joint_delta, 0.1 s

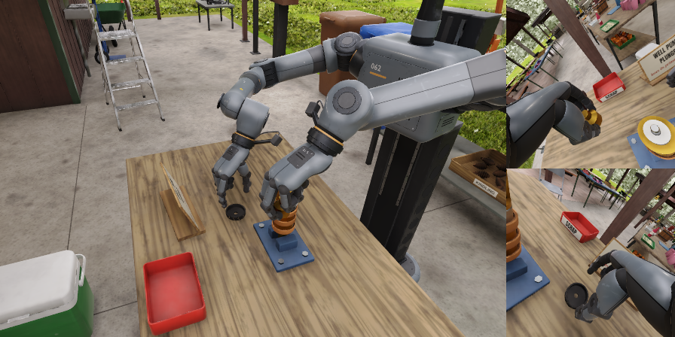R joints 58 48 -51 88 -126 65 -136, 630 -61 68, -3 10 -99, 99 13 -2, 45, tips 17 4 124, 27 88 125, 6 44 75, -13 41 66. L joints 121 69 -122 109 81 -43 65, 652 175 217, 1 0 -100, -100 8 -1, 22, tips 17 -29 123, 25 -69 125, 6 -65 124, -14 -43 56. Torso joints 603. Base. Camera 947 520 625, -45 -68 -58, -84 54 1

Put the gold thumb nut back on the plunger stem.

R500501501501501501500501t500500500i500500500m500500500r500500500 L548481508517518410605485t503482495i499511497m500506498r500500500 T499 B500500500
